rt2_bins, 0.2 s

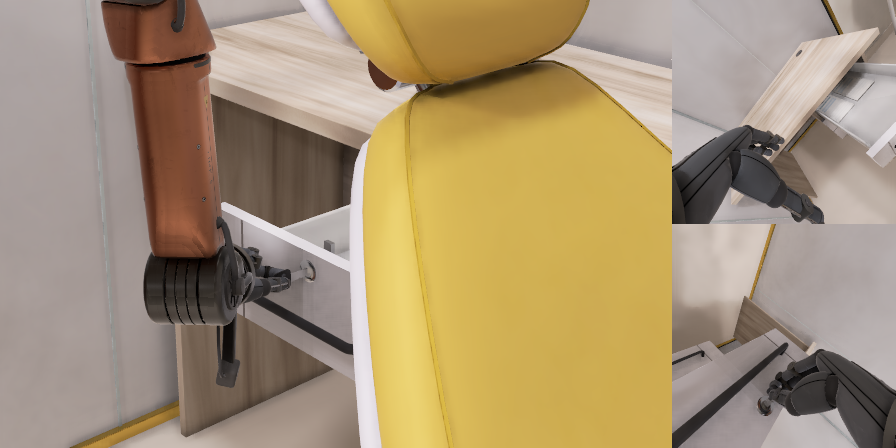R 557 -100 84, 94 -5 -33, 0 99 -14, 0, tips 13 35 104, 19 45 105, 5 43 105, -8 36 47. L 579 147 350, 0 0 -100, -100 0 0, 81, tips 13 10 103, 18 -89 104, 3 -89 105, -11 -90 102. Camera -113 -916 612, 62 67 -40, 74 -67 1

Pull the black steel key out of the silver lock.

0 118 128 129 128 128 128 255 128 128 128 128 128 127 128 128 128 128 128 128 128 128 128 128 128 128 0 128 128 128 128 128 128 128 128 128 128 128 128
